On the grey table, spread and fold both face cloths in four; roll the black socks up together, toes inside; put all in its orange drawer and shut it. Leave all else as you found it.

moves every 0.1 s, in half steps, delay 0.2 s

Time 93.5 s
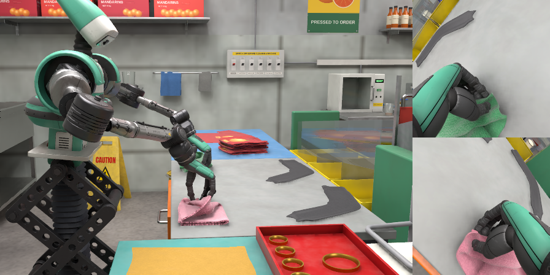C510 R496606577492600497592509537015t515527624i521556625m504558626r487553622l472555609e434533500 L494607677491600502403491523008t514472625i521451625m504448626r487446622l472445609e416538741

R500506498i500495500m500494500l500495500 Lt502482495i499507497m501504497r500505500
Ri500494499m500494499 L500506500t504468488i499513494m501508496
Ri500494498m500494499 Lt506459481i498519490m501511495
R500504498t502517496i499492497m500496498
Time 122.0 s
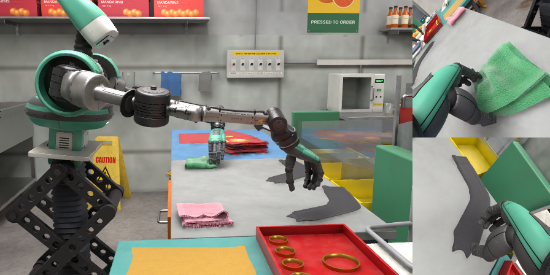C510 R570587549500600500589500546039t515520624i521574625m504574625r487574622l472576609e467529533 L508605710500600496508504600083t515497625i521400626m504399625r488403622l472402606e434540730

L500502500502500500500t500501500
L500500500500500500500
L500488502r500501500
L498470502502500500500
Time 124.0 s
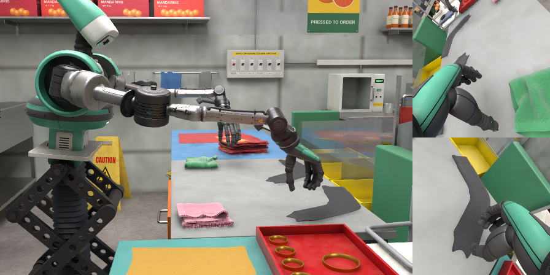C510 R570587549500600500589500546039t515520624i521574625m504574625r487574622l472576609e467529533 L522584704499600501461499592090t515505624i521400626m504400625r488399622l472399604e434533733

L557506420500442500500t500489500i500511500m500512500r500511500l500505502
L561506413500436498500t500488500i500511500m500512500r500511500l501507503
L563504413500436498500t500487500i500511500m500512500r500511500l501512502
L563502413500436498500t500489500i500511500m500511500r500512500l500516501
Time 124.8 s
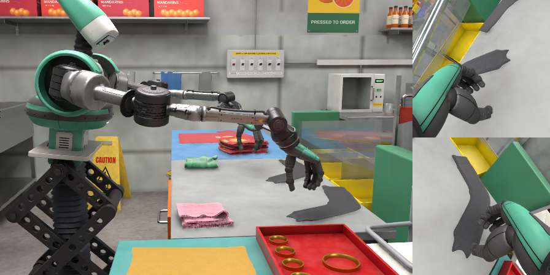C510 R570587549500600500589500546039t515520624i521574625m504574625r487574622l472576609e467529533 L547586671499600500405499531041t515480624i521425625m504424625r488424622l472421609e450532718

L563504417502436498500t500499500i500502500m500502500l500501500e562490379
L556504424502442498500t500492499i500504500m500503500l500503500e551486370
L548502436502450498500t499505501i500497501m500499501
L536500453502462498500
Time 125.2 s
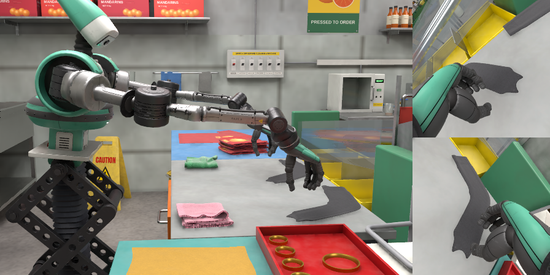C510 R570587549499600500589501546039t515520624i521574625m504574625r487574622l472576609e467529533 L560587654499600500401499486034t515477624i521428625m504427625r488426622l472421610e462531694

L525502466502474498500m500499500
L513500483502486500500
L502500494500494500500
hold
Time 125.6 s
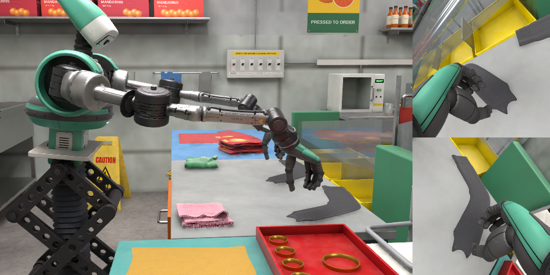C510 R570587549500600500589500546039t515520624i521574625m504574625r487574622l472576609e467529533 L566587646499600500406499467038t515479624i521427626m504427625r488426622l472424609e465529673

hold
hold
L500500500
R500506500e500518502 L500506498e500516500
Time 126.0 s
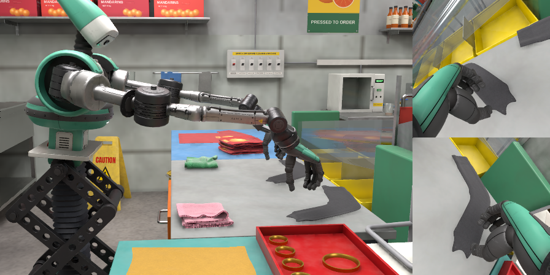C510 R570587549500600500589500546039t515520624i521574625m504574625r487574622l472576609e467529533 L565587646499600500406499466038t515480624i521427626m504427625r488426622l472424609e465529673

R500522502e500554504 L500522498e498552500
R498540504500500502500e500584506 L500536500e498584500
R500538500e500588506 L502536502e498590500
R502520500e499570510 L502520502e497572494
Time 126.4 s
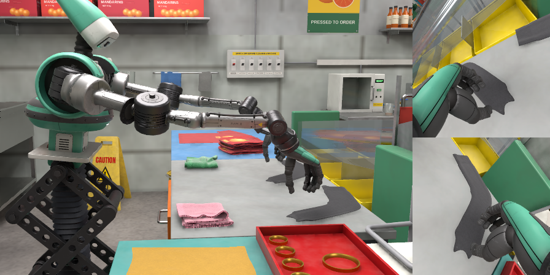C510 R570591549499600500589501546039t515520624i521574625m504574625r487574622l472576609e467539534 L565591646499600500406499466038t515480624i521427626m504427625r488426622l472424609e465539673

R500500498500500498500e499540512 L500500502e493542487
Re499514510 Le495514490
hold
R498500502
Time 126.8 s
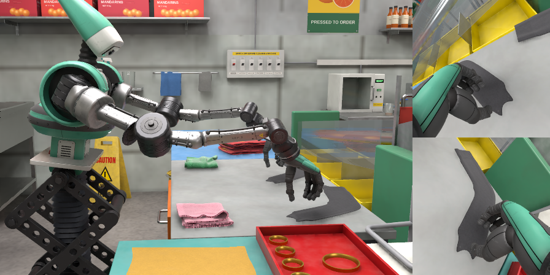C510 R570594549499600500589501546039t515520624i521574625m504574625r487574622l472576609e467549535 L566594646499600500406499466038t515480624i521427626m504427625r488426622l472424609e464549672

L502502500
R504514500 L504514500
R508544499500502500500 L510544503500500498500
R512564499500504500500 L514566503
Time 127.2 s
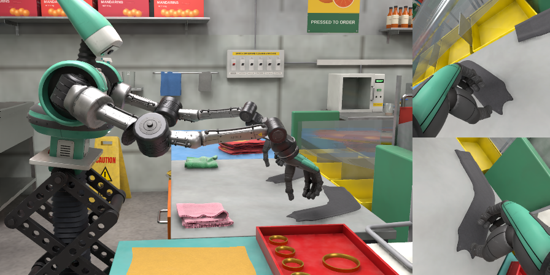C510 R570595549500600500589501546039t515520624i521574625m504574625r487574622l472576609e467549536 L566595646499600500406499466038t515480624i521427626m504427625r488426622l472424609e464548671

R510560499500504500500 L512560503
R508540499 L508538501
R502520498 L504520500
R498508500 L500506500
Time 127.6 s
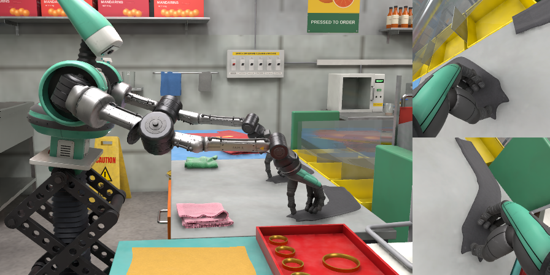C510 R572606549499600500590500544038t515520624i521573625m504573625r487574622l472576609e470548543 L568606647499600500406500466038t515480624i521427626m504427625r488426622l472424609e464546664

hold
Rm500500501
L502502500
hold
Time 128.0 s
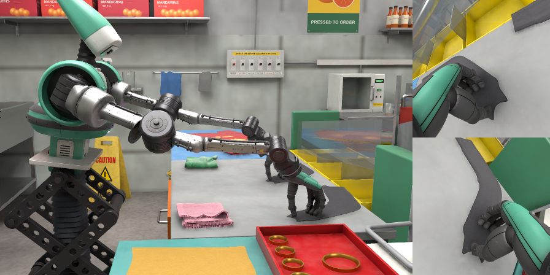C510 R573606549500600500590500544038t515520624i521573625m504573625r487574622l472576609e470548543 L568607647500600500406500466038t515480624i521427626m504427625r488426622l472424609e464545663

Rm500501501
Ri500501501 L500502500i501500500
hold
L502504500
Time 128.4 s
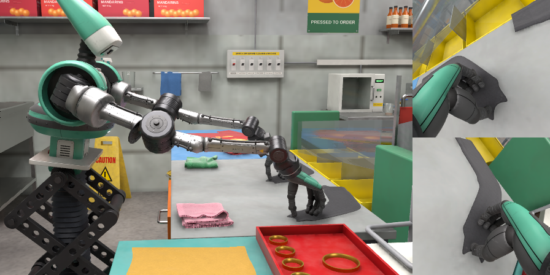C510 R573606549500600500590499544037t515520624i521572625m504573625r487574622l472576609e470548543 L568607647500600500406500466038t515480624i521427626m504427625r488426622l472424609e464545663

R498506498i501502500 L502506500
Rm500502501
Li500499500
hold
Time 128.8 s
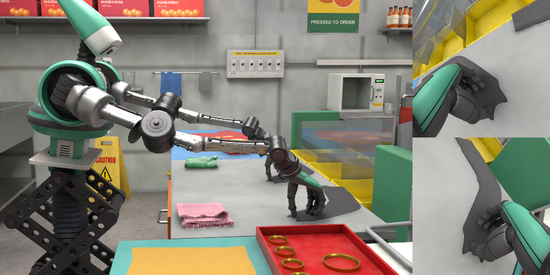C510 R573606549500600500590500544038t515520624i521573625m504573625r487574622l472576609e470548543 L568607647500600500406500466038t515480624i521427625m504427625r488426622l472424609e464544662

R498506500
Lt501500500i500499500
Lm500499501
Rt500504500i500496500m500495500r500495500l500496500 Lt501495500i500504500m500504501r500505500l500504500
R498508500t500505500i500495500 L500506500m500504500r500506500
Rm500494500r500495500l500496500 L498508500t500495500i500504500m500505500r500506500l500504500
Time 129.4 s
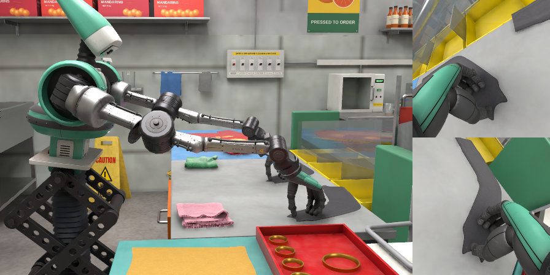C510 R572606549500600500590500544037t515521624i521573625m504573626r487573622l472575609e470548543 L568607647500600500406500466037t515479624i521428625m504428625r488427622l472424609e464544662

R498510500t500504500i500495500m500495500r500495500l500495500 Lt500495500i500505500m500505500r500506500l500505500
Rt500504500i500495500m500495500r500495500l500495500 L498508500m500505500r500506500l500505500
R498510498t500504500m500495500r500495500l500495500 Lt500495500i500504500m500505500r500506500l500505500
Rt500504500i500496500m500495500r500495500l500495500 L500510500t500495500i500505500m500505500r500506500l500505500
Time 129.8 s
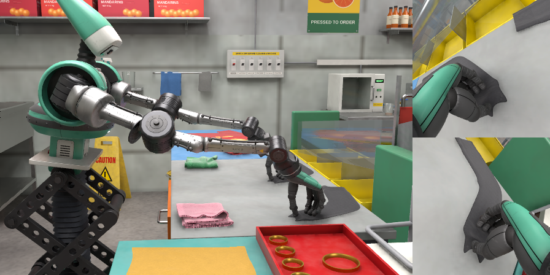C510 R573606549501600500590499544025t515526624i521566625m504566625r487566622l472569609e470548543 L568607647501600500406501466025t515473625i521433625m504434625r488435622l472431609e464544662

Rt500504500i500496500m500496500r500495500l500495500 Lt500495500m500504500r500506500l500505500
Rt500504500i500496500m500496500r500495500l500494500 Lt500495500i500505500m500504500r500506500l500506500
Rt500504500i500496500m500496500r500495500l500494500 Lt500495500i500505500m500504500r500506500l500506500
Rt500505500i500496500m500496500r500495500l500494500 Lt500495500i500505500m500504500r500506499l500506500
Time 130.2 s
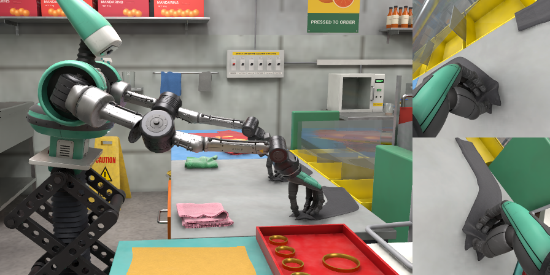C510 R573606549500600500590499544016t515530624i521562625m504561625r487561622l472563609e470548543 L568607647501600500406501466016t515469625i521438625m504439625r488441622l472436609e464543661

R498510498t500505500i500496500m500496500r500495500l500494500 Lt500495500i500505500m500504500r500506499l500506500
Rt500505500i500497501m500496501r500494500l500494500 Lt500494499i500505500m500504500r500506500l500506500
Rt500505500i500497501m500496501r500494500l500494500 Lt500493499i500505500m500504500l500506500
R500512498t500505500i500496500m500496500r500494500l500494500 Li500506500m500505500r500504500l501506500
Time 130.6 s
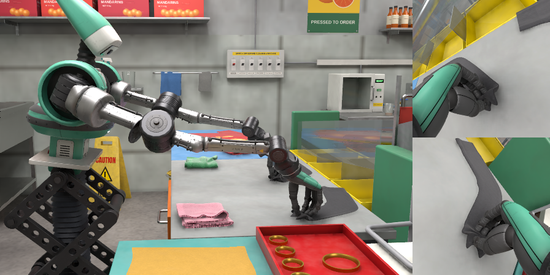C510 R572606549500600500590500544005t515535625i521556625m504555625r487554622l472555610e470548543 L568607647500600500406500466006t515464625i521444626m504444625r488449622l472445610e464543661

Rt500506500i500494500m500495500r500495500 Lt501494500i500506500
R498512498t500507500i500494500m500495500 Lt501494500i500507499m500505500
Rt500503499i500494499m500494500 Lm500505500
R498512498t501516495i499492497m500496498 Lt501497499i500504499m500506500
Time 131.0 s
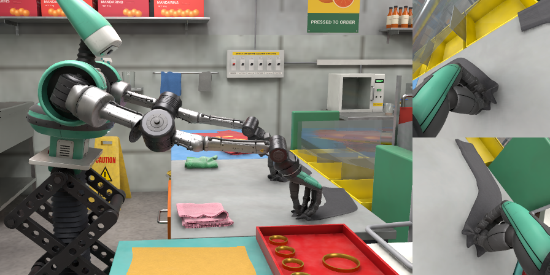C510 R573606549500600500590500544000t515537626i521552626m504552626r487548622l472549610e470548544 L568607647501600500406501466000t514462626i521447626m504448626r488453622l473450610e464543661

Rt503532486i498485493m501492495 Lt502484494i499510496m500504497l500501500
Rt505544477i497478489m501489493 Lt504469486i498518492m501507495
R498510496t505544476 L498510500t506456476i496524488m501510493
Ri499476488 Li497525488
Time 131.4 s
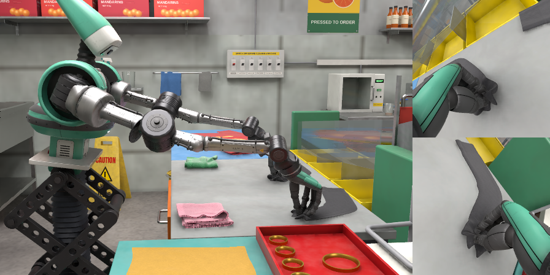C510 R572606549500600500590500544000t515538626i520552626m504551626r487547622l472549610e470548544 L568607647501600500406501466000t514462625i521448626m504450625r488453622l473451610e464543661

hold
hold
hold
hold
Ri498475488
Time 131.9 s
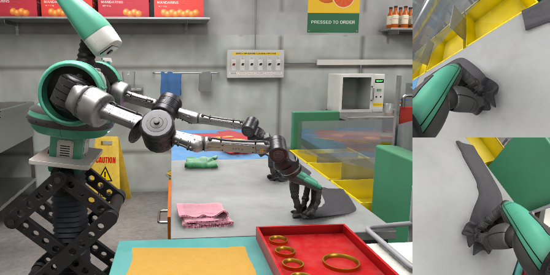C510 R572606549500600500590500544000t516541625i521553626m502547624r487547622l472549610e470548543 L568607647500600500406500466000t514460625i522449626m502450625r488453622l473451610e464544662

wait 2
Rt505542477 L497500486
R500508500 L493488465
R500506500 L489474441500502500500e498500496
R498504498 L483464420500504500500e501486488
L477470410500508502500e500480480
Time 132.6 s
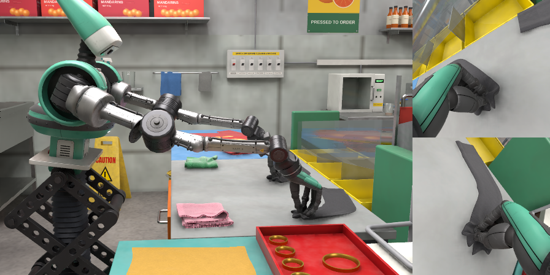C510 R573606549500600500590500544000t516541625i521553626m502547624r487547622l472549610e470548543 L567606642500600500406500466000t514460625i522449626m502450625r488453622l473451610e464545662

R498502498 L474482405500514502500e500484476
R498500500t505535479 L472494407500518502500e496490474
R498498500500500500500 L470496407500520500500e495488469
R498498500 L466498407498518500500e494486471
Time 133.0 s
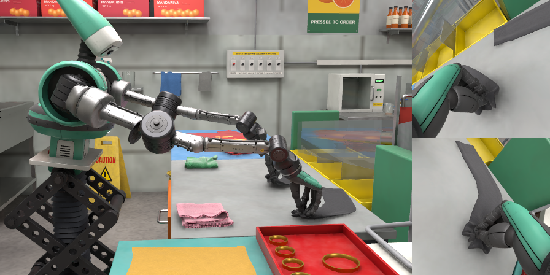C510 R572606549500600500590500544000t515548623i521553626m502548624r487547622l472549610e470549543 L562600621500600501403500475000t514460625i522449626m502450625r488453622l473451610e464542657

R498496500 L459500408498518500500e494492473
R498496500 L453502414500518500500e495502484
R500494500 L447498417500516500500e497508494
L438500429
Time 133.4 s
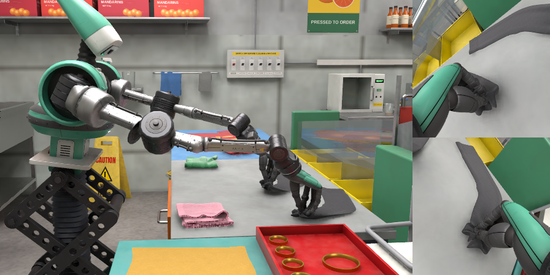C510 R572605549500600500590500544000t515548623i521553626m502548624r487547622l472549610e469548542 L554600602500600500401500488000t514460625i522449626m502450625r488453622l473451610e462540652

R500494500 L427500440500500502500
R500494500 L415500461500492502500
R500494500 L407498484500488500500
L407500510e508522567
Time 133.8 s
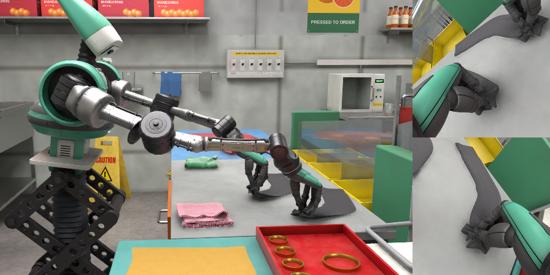C510 R572604548500600500590500544000t515548623i521553626m502548624r487547622l472549610e469549542 L539600589500600500401500489000t514460625i522449626m502450625r488453622l473451610e462544654

R500494502 L409500533500500502500e509520581
R500494502 L415500551500510504500e502526596
R498496500 L421500562500522502500
R498494500 L430500570500532502500
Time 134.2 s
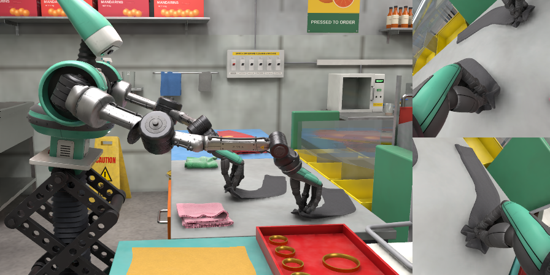C510 R572603549500600500590500544000t515548623i521553626m502548624r487547622l472549610e469548542 L522600592501600500401501487000t514460625i522449626m502450625r488453622l473451610e464547666

R500494500 L435500577500534502500
R500494500 L441500581502534502500
R500496500 L447500586502534502500e464490615
R500496500 L454504589500534502500e456482615
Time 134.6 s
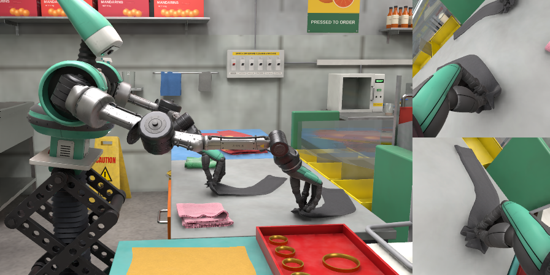C510 R572602549500600500590500544000t515548623i521553626m502548624r487547622l472549610e469548541 L505600609500600500401500512000t514459625i522449626m502450625r488453622l473451610e460551695

R500494500 L462506591500534500500
L471510586500530500500
R498496500 L478512574500526502500
R500496500 L485512559500520502500
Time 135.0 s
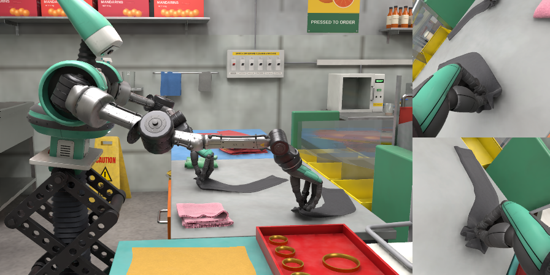C510 R572602549500600500590500544000t515548623i521553626m502548624r487547622l472549610e469548541 L498601625501600500405501532000t514459625i522449626m502450625r488453622l473451610e453549713

L490510543500514500500
L494506526500508500500
hold
hold
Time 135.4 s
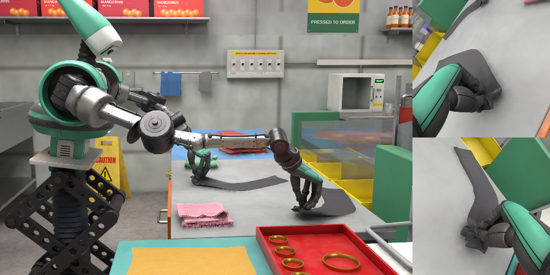C510 R572601549500600500590500544000t515548623i521553626m502548624r487547622l472549610e469548541 L494604637500600500411500545000t514459625i522449626m502450625r488453622l473451610e442546727

hold
hold
R481496516500508500500 Lt506464481i497521490m502508496r500498500l499498500
R461494535500518500500 L500498500t503485492i499504497m501496499r499492501l497488501
